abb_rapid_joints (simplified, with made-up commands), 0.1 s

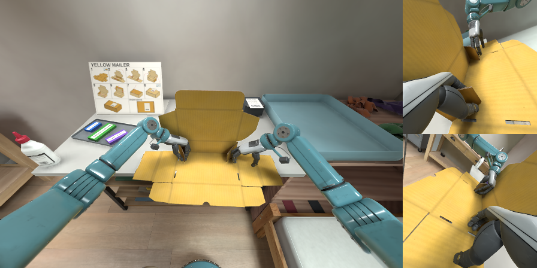R joints 40 31 -28 87 70 -81 -48, 496 -194 926, 0 0 -100, 30 95 0, 65, tips 15 6 124, 21 87 125, 4 87 125. L joints 54 18 -42 63 76 -74 -35, 530 83 917, -24 -14 -96, -45 89 -2, 0, tips 15 -38 124, 21 -51 126, 5 -51 123. Torso joints 366. Base. Head 0 42. Camera 129 0 1430, 74 0 -67, 0 -100 0
T_ROB_R: MoveAbsJ [39.9,31.3,-27.8,87.2,69.9,-81.3,-48.0], v10, fine, tool0;
T_ROB_R: g_MoveTo 65.4;
T_ROB_R: Set_thumb [15.0,6.4,124.2];
T_ROB_R: Set_index [20.9,86.8,124.9];
T_ROB_R: Set_middle [4.1,86.7,124.9];
T_ROB_L: MoveAbsJ [53.9,17.8,-42.1,63.4,75.8,-74.0,-35.0], v10, fine, tool0;
T_ROB_L: g_MoveTo 0.0;
T_ROB_L: Set_thumb [15.4,-37.6,124.3];
T_ROB_L: Set_index [21.4,-50.8,125.8];
T_ROB_L: Set_middle [4.8,-51.1,122.7];
Set_torso [366.2];
Set_base [0.0,0.0,0.0];
Set_head [-0.1,42.0];

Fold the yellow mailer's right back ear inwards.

T_ROB_R: MoveAbsJ [44.1,26.3,-30.7,81.3,67.6,-80.6,-48.5], v300, fine, tool0;
T_ROB_R: g_MoveTo 65.9;
T_ROB_R: Set_thumb [15.3,7.1,124.3];
T_ROB_R: Set_index [20.9,87.4,124.8];
T_ROB_R: Set_middle [4.2,87.2,124.9];
T_ROB_L: MoveAbsJ [53.7,16.7,-42.3,59.4,76.3,-73.6,-37.2], v200, fine, tool0;
T_ROB_L: Set_thumb [16.0,-50.8,119.3];
T_ROB_L: Set_index [20.3,-42.2,122.5];
T_ROB_L: Set_middle [4.8,-50.1,123.9];
Set_torso [365.4];
Set_base [0.1,0.0,0.0];
Set_head [0.1,42.1];
